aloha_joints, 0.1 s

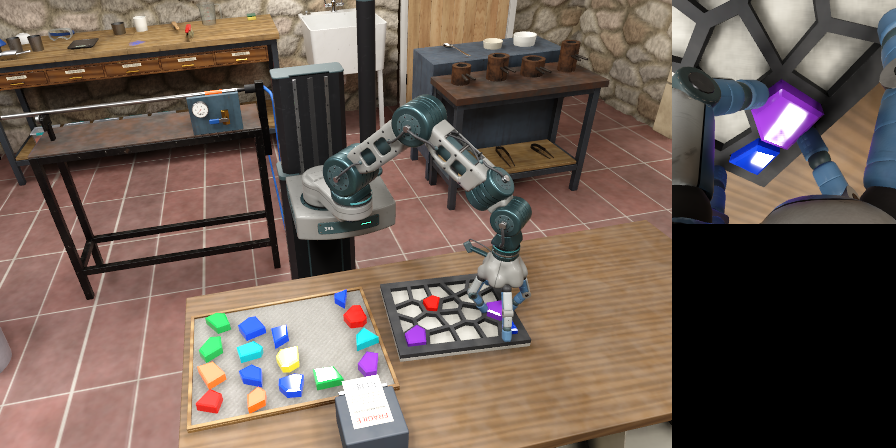R joints -16 -24 40 93 0 47 -36, 546 327 841, 0 1 -100, 23 97 1, 40, tips 0 -30 156, 98 0 156, 0 29 157, -97 0 156. Torso joints 584. Base. Camera 1409 -202 1729, -82 14 -55, 20 98 -5
[-0.283, -0.423, 0.700, 1.625, -0.006, 0.813, -0.632, 0.25, 0.000, -0.030, 0.156, 0.098, 0.000, 0.156, 0.000, 0.029, 0.157, -0.097, 0.000, 0.156, 0.584, 0.000, 0.000, 0.000]

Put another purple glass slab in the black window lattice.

[-0.283, -0.423, 0.702, 1.623, -0.005, 0.814, -0.632, 0.16, 0.000, -0.020, 0.153, 0.098, 0.000, 0.156, 0.000, 0.011, 0.150, -0.097, 0.000, 0.156, 0.584, 0.000, 0.000, 0.000]
